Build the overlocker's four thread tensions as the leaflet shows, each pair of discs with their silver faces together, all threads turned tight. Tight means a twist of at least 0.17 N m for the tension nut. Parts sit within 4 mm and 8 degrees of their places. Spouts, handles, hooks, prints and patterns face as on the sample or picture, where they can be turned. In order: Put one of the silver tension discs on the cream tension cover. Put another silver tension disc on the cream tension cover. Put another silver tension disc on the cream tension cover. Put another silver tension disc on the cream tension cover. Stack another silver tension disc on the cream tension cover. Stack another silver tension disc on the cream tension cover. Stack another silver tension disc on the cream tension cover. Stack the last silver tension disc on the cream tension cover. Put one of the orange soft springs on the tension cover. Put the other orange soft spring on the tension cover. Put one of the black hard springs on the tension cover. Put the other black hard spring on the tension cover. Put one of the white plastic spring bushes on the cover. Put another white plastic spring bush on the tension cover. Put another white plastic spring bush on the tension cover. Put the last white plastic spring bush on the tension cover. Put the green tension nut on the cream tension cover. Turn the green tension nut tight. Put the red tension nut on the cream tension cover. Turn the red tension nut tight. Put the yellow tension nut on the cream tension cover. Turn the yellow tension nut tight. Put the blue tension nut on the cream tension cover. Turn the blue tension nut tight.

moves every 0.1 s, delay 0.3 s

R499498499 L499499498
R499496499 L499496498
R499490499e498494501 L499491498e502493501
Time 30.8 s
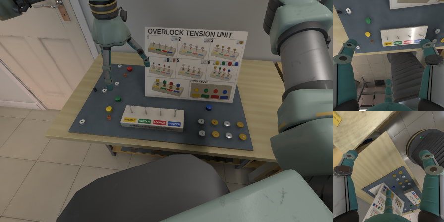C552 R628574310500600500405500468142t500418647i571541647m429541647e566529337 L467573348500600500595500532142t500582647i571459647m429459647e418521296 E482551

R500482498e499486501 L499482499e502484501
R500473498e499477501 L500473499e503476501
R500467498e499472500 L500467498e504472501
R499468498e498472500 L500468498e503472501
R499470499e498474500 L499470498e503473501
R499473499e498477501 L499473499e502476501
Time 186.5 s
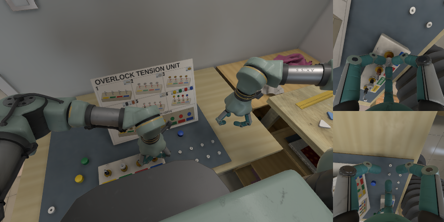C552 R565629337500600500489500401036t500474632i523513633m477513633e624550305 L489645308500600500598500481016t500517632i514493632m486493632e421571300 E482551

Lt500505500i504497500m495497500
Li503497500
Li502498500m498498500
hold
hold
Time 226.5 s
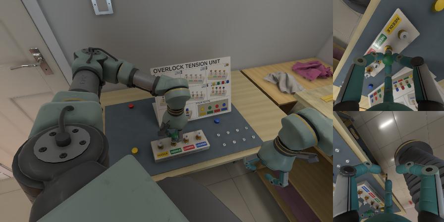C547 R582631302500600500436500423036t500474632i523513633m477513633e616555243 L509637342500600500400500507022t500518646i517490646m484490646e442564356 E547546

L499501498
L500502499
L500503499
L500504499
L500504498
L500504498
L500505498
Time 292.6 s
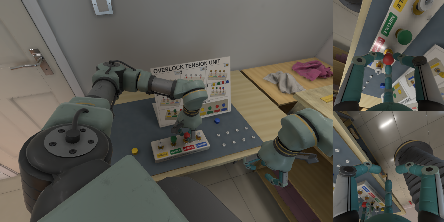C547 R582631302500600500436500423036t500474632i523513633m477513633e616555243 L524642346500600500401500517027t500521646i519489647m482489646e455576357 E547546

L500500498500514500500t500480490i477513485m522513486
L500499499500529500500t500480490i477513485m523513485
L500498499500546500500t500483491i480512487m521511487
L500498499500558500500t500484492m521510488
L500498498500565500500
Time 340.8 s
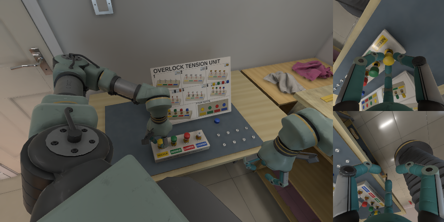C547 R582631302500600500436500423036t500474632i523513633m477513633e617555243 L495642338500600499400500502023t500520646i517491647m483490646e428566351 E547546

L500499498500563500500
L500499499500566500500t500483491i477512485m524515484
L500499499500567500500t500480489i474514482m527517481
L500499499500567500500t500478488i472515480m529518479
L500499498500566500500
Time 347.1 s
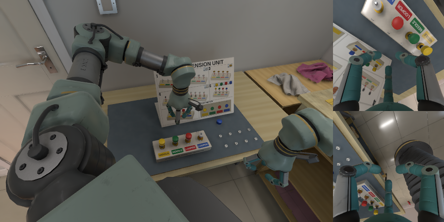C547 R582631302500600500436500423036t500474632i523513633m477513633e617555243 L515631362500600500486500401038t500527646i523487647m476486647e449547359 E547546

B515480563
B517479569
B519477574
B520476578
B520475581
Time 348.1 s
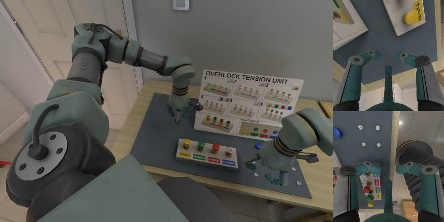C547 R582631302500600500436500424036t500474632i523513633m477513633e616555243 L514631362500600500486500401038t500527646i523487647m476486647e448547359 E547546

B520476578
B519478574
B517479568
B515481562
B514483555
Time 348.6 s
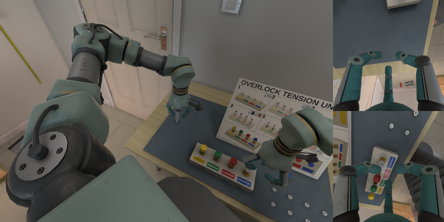C547 R582631302500600500436500423036t500474632i523513633m477513633e616555243 L514631362500600500486500401038t500527646i523487647m476486647e448547359 E547546

B512485547
B509487539
B507490531
B505493522
B503496512
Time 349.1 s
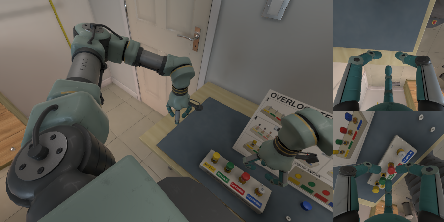C547 R582631302500600500436500423036t500474632i523513633m477513633e616555243 L514631362500600500486500401038t500527646i523487647m476486647e448547358 E547546

hold
hold
hold
E494500
E472503
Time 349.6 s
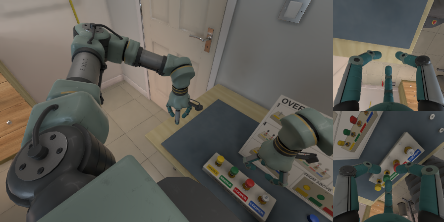C547 R582631302500600500436500423036t500474632i523513633m477513633e616555243 L514631362500600500486500401038t500527646i523487647m476486647e448547358 E547546

E439506
E405510
E380513
E370514
E377514
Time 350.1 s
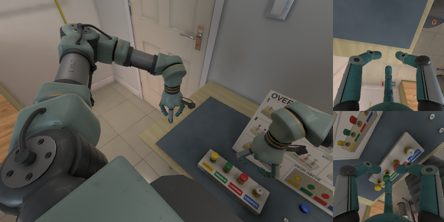C548 R571630313500600500447500415036t500474632i523513633m477513633e613555259 L495630363500600500500500400038t500527646i523487647m476486647e430547350 E539547

E400511
E436507
hold
hold
hold
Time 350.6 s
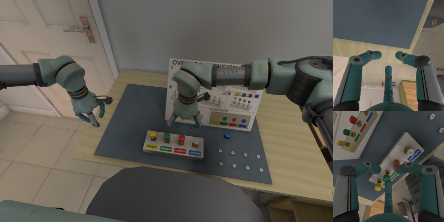C551 R513629338500600500502500400036t500474632i523513633m477513633e578554315 L423629338500600500554500416038t500527646i523487647m476486647e375546292 E506551

hold
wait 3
Rt500495505i504503505m495503505
Rt500482512i518511513m481511513
Rt500463515i536521515m464521515
Rt500454509i541524508m459524508
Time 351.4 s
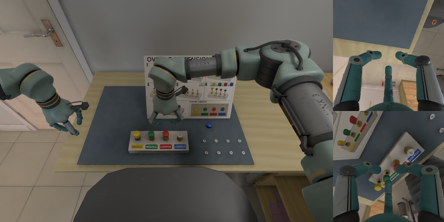C552 R501629338500600500513500401037t500474633i523513633m477513633e568553324 L411629329500600500563500423038t500527646i523487647m476486647e369545277 E499552

Rt500467502
Rt500480498i516509498m485509498
hold
hold
R503499499500498500500t500504500i497498500m502498500
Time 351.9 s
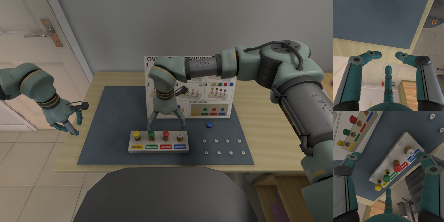C552 R501629338500600500513500401139t500424648i567539648m432539648e568553324 L411629329500600500563500423038t500527646i523487647m476486647e369545277 E499552

R505499500500496500500t500515500i489494500m510494500
R508500501500495500500t500512500
R510500501500493500500t500509499i491495499m509495499
R516501502500488500500t500505499i491495499m509495499
R523502504500483500500t500504500i491495500m509495500
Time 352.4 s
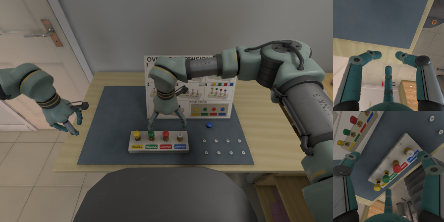C552 R502629339500600500517500401126t500430647i562536647m438536647e569553324 L411629329500600500563500423038t500527646i523487647m476486647e369545277 E499552

R530504506500477500500t500505500i490494500m510494500
R535505507500473500500t500506500i489494500m510494500
R539506508500469500500t500508500i490494500m510494500
R543507509500466500500t500508500i490494500m510494500
R546507510500463500500t500508500i490494500m510494500
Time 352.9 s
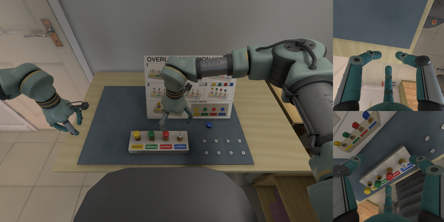C552 R510630341500600500539500408103t500437647i550529647m450529647e575552323 L411629329500600500563500423038t500527646i523487647m476486647e369545277 E499552

R549508510500461500500t500508500i490494500m510494500
R550509510500460500500t500508500i490494500m511494500
R550511510500459500500t500511500i489494500m511494500
R549514510500459500500t500512500i490494500m511494500
R547518510500459500500t500512500i495497500m505497500
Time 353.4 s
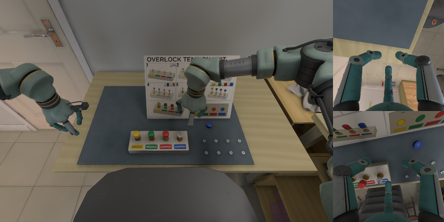C552 R532635346500600500584500446068t500451647i533519647m466519647e591549318 L411629329500600500563500423038t500527646i523487647m476486647e369545277 E499552

R541522509500461500500t500512500i496498500m504498500
R534524507500465500500t500503499m502499499
R523522504500474500500t500503499i493496498m507496498
R513518501500483500500t500504500i499500500m501500500
R505510500t500504500
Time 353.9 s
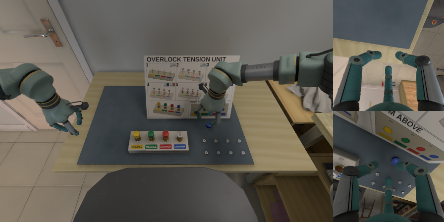C552 R549642350500600500600500499043t500468647i524514647m476514647e600550313 L411629329500600500563500423038t500527646i523487647m476486647e368545277 E499552

R501504499t500504501
Rt500501499i498499499m502498499
Rt500502500i501500500m499500500
Rt500501500
hold
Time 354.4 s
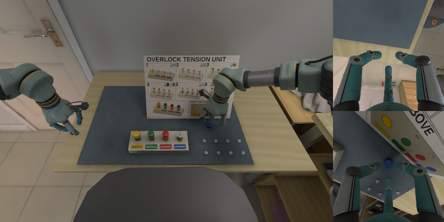C552 R554648351500600499598500519038t500472647i522513647m477514647e602554312 L411629329500600500563500423038t500527646i523487647m476486647e368545277 E499552

hold
hold
R500499499
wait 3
R500503499
R500508500
R500515500
R501518500t500504500i497498500m503498500
R501517499i496498500m504498500
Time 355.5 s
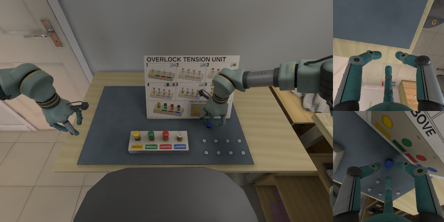C552 R553650351500600499598500518038t500473646i523513646m477513646e601555313 L411629329500600500563500423038t500527646i523487647m476486647e369545277 E499552

R501512499501499500500t500505500i496498500m504498500
Rt500504500i496498500m504498500
Rt500504500i496498500m504498500
Rt500504500i496497500m504498500
Rt500501500i499499500m501500500
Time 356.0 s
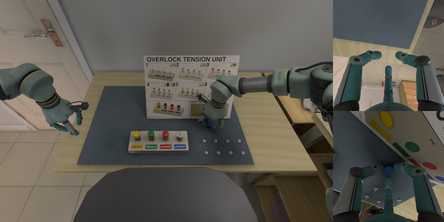C552 R554656351500600500598500519028t500478646i519511647m481511646e600559313 L411629329500600500563500423038t500527646i523487647m476486647e369545277 E499552

Rt500504498i495497497m505497497
Rt500508496i489494494m510494494
Rt500511495i486492492m514492493
Rm513493494
Rt500509496i488493494
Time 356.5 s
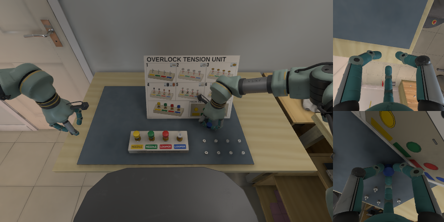C552 R554656351500600500598500519023t500481646i517510646m483510646e600559313 L411629329500600500563500423038t500527646i523487647m476486647e369545277 E499552

Rm512493494
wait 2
R500496499
R500491498
R500482498500495500500
R499474498500487500500
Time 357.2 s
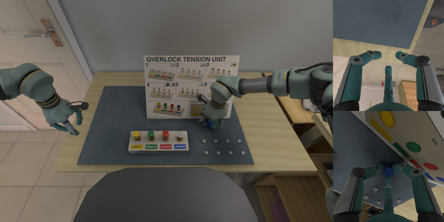C552 R554656351500600500598500519022t500481646i516510646m484509646e600559313 L411629329500600500563500423038t500527646i523487647m476486647e368545277 E499552

R496464496500472500500
R491458494500460500500
R484456489500451500500
R477460485499448500500
R470468481499447500500
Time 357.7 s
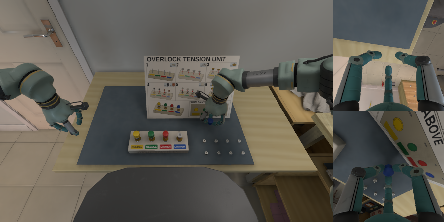C552 R552644351500600501589500546022t500481646i516510646m484509646e601550313 L411629329500600500563500423038t500527646i523487647m476486647e368545277 E499552

R465477478499448500500
R461486476500448500500
R459493475500448500500
R459497475500448500500
R459500475500448500500
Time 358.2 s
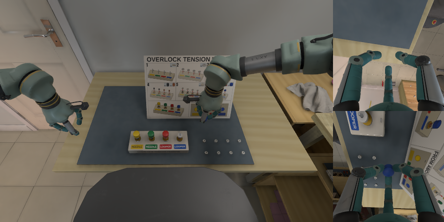C552 R541632344500600500537500593022t500481646i516510646m484509646e597540315 L411629329500600500563500423038t500527646i523487647m476486647e369545277 E499552

R460503475500449501500
R463506477500453501500
R473509482499465501500
R484509489500478500500
R494507495500490500500
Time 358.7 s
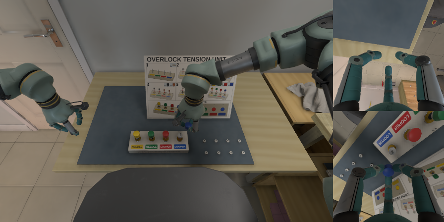C552 R521632332500600500453500588022t500481646i516510646m484509646e580536320 L411629329500600500563500423038t500527646i523487647m476486647e369545277 E499552

hold
hold
hold
hold
hold
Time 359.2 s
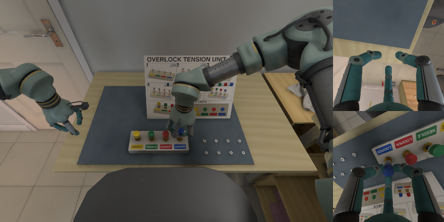C552 R516635330500600500436500577022t500481646i516510646m484509646e575538322 L411629329500600500563500423038t500527646i523487647m476486647e369545277 E499552

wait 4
L501498498
hold
hold
hold
R501500498
R501501498
R501502498
R501503499
R501504499
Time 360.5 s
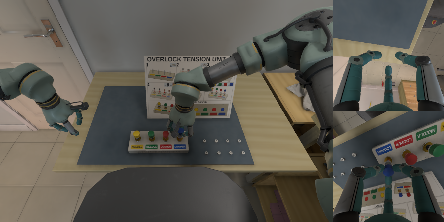C552 R516635330500600500436500577022t500481646i516510646m484509646e575538322 L411629329500600500563500423038t500527646i523487647m476486647e369545277 E499552

R501505499
R501505499t500510496i489492495
R501505499
R501505499
R500504499
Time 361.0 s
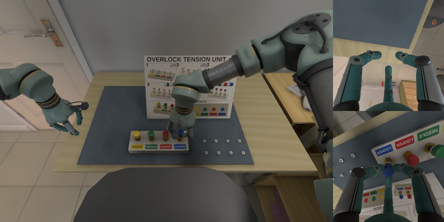C552 R516638330500600500436500577022t500481646i516509646m484509646e575540322 L411629329500600500563500423038t500527646i523487647m476486647e369545277 E499552

R500503499
hold
R501500499
hold
hold
R501500499500513500500
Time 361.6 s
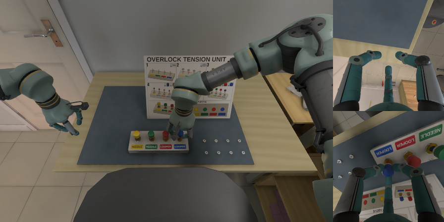C552 R516640330500600500436500577021t500481646i516509646m484509645e574541323 L411629329500600500563500423038t500527646i523487647m476486647e369545277 E499552

R501500499500528500500
R501500499500546500500
R501500499500558500500
R501500498500565500500t500511495i488494494m511494495
R500500499500567500500
R500500499500567500500
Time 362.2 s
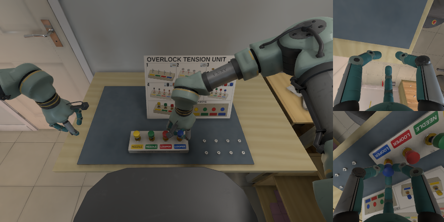C552 R516640330500600500468500595021t500481646i517508646m484509645e576544322 L411629329500600500563500423038t500527646i523487647m476486647e369545277 E499552

R500500499500567500500
R501500499500567500500
R501500499500567500500
R501500499501567500500
R501500499501567500500
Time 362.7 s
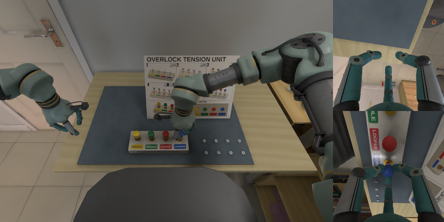C552 R516640330500600500563500577021t500481646i516509646m484510646e579551322 L411629329500600500563500423038t500527646i523487647m476486647e369545277 E499552

R501500499501567500500
R501500499500567501500
R500500499500568501500
R501500499500568500500
R501500499500567500500
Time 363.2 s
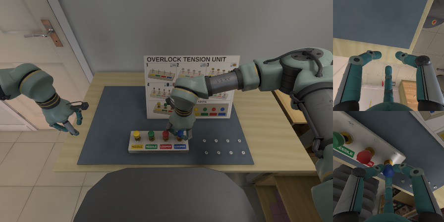C552 R516640330500600500600500497021t500481646i516509646m484510646e582557321 L411629329500600500563500423038t500527646i523487647m476486647e369545277 E499552

R501500499500567500500
R501500499501567500500
R501500499501567500500
R501500499500567500500m510492495
R501500499500567500500
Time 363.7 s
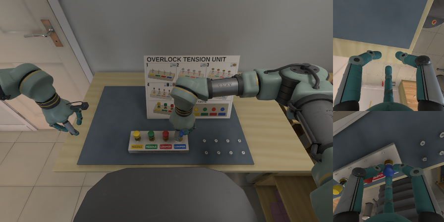C552 R516640330500600500541500409021t500482646i516510646m484510646e585568318 L411629329500600500563500423038t500527646i523487647m476486647e369545277 E499552

R501500499500567500500
R501500499500566500500
R501500499500558500500
R501500499500547500500t500508496i491495496m508495496
R501499499500530499500t500503499i497498499m503498499
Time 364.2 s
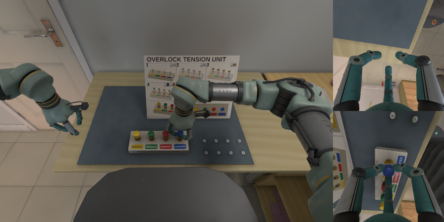C552 R516640330500600500444500417021t500482646i516510646m484509646e585578315 L411629329500600500563500423038t500527646i523487647m476486647e369545277 E499552

R501498499t500499500i501500500m499500500
Rt500498500i502501500m498501500
Rt500497500i503502500m497502500
Rt500497500i503502500m497502500
hold
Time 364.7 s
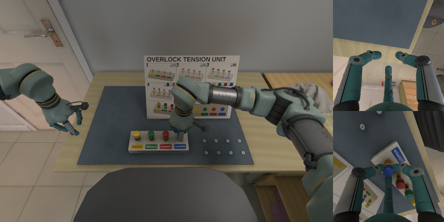C552 R516640330500600500409500458024t500480646i517510646m483510646e585582314 L411629329500600500563500423038t500527646i523487647m476486647e369545277 E499552

Rt500498500i502501500
R500499498500498501500t500498500m499501500
R500499498500486501500
R501499499500472500500
R501498499501455500500i501500500m499500501
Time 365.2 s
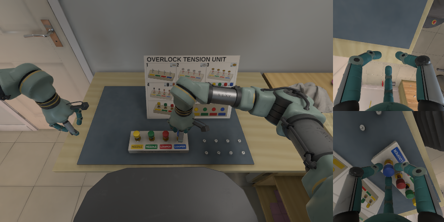C552 R516640330501600500409500458032t500476646i521512646m479512646e585582314 L411629329500600500563500423038t500527646i523487647m476486647e369545277 E499552

R501499499501443500500
R501498499500436500500
R501499499500434500500
R501498499500434500500
R501499499500434500500
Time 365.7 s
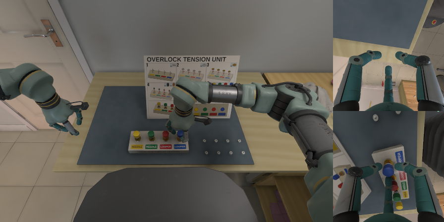C552 R516640329500600500446500416034t500475646i522512646m478513647e585575316 L411629329500600500563500423038t500527646i523487647m476486647e369545277 E499552

R501498499500434500500
R501499499500433500500
R501498499500433500500
R501499499500433500500
R501498499500434500500
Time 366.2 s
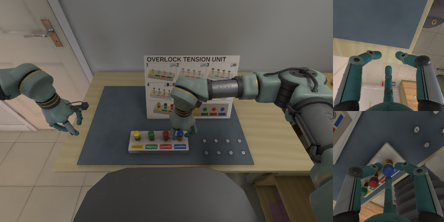C552 R516640329500600500543500410034t500475646i522512646m478513647e584565319 L411629329500600500563500423038t500527646i523487647m476486647e369545277 E499552

R501499499500434500500
R501498499500434500500
R501499499500434500500
R501498499499433500500
R501499499499433500500
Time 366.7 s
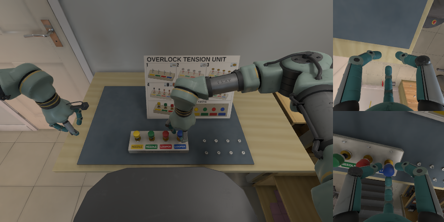C552 R516640329500600500599500490034t500475646i522512646m478513647e581556321 L411629329500600500563500423038t500527646i523487647m476486647e369545277 E499552

R501499499500433500500
R501499499500434500500
R501498499500434500500
R501498499500434500500
R501498499500433501500
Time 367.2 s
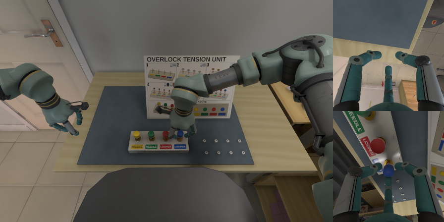C552 R516640329500600500561500579034t500475646i522512646m478513647e578547322 L411629329500600500563500423038t500527646i523487647m476486647e369545277 E499552

R501499499500435500500t500504500i497499500m504498500
R501499499500442500500i496498500m505497500
R501499499500453500500t500505500m505497500
R501499499500471500500t500505500i496498500m505497500
Rt500505500i496498500m505497499
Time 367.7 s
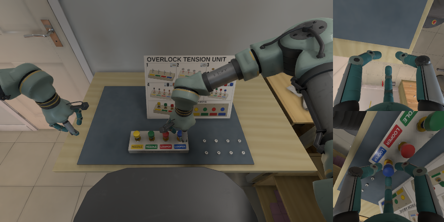C552 R516639329500600500466500594031t500477646i521512646m480512647e574541322 L411629329500600500563500423038t500527646i523487647m476486647e369545277 E499552

R501500499500496500500t500499500i499499500m501500499
R500500499500502500500t500509496i489493494m513493493
R501500499500514500500t500519490i478487486m525487484
R501500499500528500500t500520490i477487485m525486484
R501499499500545500500t500517491i479489488m523487486
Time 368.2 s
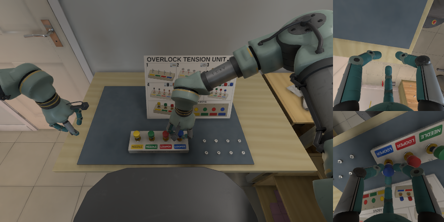C552 R516639329500600500436500577024t500480647i518510647m482510647e573539322 L411629329500600500563500423038t500527646i523487647m476486647e369545277 E499552

R501499498500557500500
R501499499500564500500m522487486
R501499498500566500500t500519490i477487486m524485484
R501499499500566500500t500521488i474486483m527483481
R501499498500567500500t500523486i471484480m530482478
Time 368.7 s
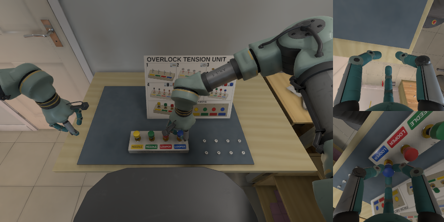C552 R516640329500600500488500599020t500482646i516509645m484509646e576544322 L411629329500600500563500423038t500527646i523487647m476486647e369545277 E499552

R501498499500567500500
R501498498501567500500t500523487
R501498499501566500500m529481478
R501498498500566500500
R501498498500567500500
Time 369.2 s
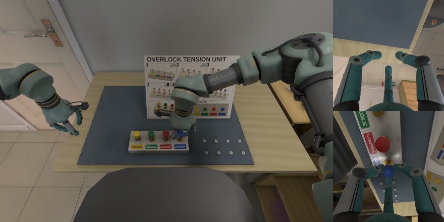C552 R516640329500600499578500562020t500483645i516509645m485509646e580551321 L411629329500600500563500423038t500527646i523487647m476486647e369545277 E499552

R501498498500567500500
R500498498500567500500
R500499498500567501500
R500498498500566501500
R500498498501566500500
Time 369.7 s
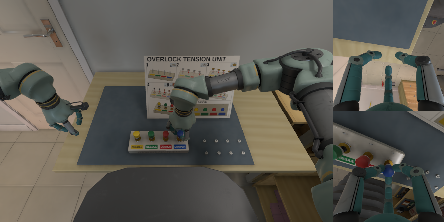C552 R516640329500600500597500476020t500483646i516509645m485509646e582557320 L411629328500600500563500423038t500527646i523487647m476486647e369545277 E499552

R500499499500566500500
R500499499500567500500
R500498499500567500500
R500498499500567500500
R500498499500566500500
